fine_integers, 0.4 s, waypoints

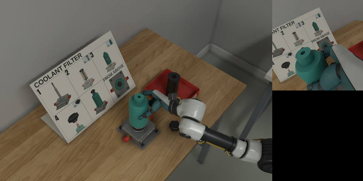R 653 -278 1018, 77 34 -54, 41 -91 1, 69, tips 14 3 125, 23 86 126, 5 87 125, -10 43 56, -22 41 51. Base. Camera 494 368 1945, 16 -61 -78, -96 -26 0
65318,-27799,101833,-25447,-5580,-13906,6866,1411,267,12456,2316,8584,12571,543,8682,12518,-1049,4328,5565,-2201,4138,5105,0,0,0

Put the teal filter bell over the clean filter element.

65274,-27842,98029,-25452,-5570,-13903,5378,1709,3266,12256,2215,7183,12471,543,7182,12318,-1072,4363,5534,-2128,4054,5180,-20,-1,-1
